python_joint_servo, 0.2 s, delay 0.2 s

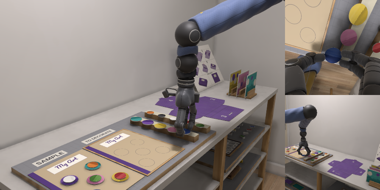R joints 19 106 -39 122 -67 1 -134, 423 -672 66, -1 -2 -100, -36 -93 2, 40, tips 0 -32 159, 15 32 160, -15 30 160. Torso joints 668. Base. Camera 544 315 495, 3 -96 -28, -100 -4 0
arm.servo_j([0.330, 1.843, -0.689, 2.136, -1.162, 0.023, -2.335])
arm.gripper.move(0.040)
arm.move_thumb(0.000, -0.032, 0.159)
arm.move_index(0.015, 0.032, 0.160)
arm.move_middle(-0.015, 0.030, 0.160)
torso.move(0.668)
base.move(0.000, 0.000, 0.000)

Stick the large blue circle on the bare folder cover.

arm.servo_j([0.309, 1.639, -0.467, 2.143, -1.425, -0.042, -2.228])
arm.gripper.move(0.025)
arm.move_thumb(0.000, -0.027, 0.157)
arm.move_index(0.015, 0.028, 0.159)
arm.move_middle(-0.015, 0.026, 0.159)
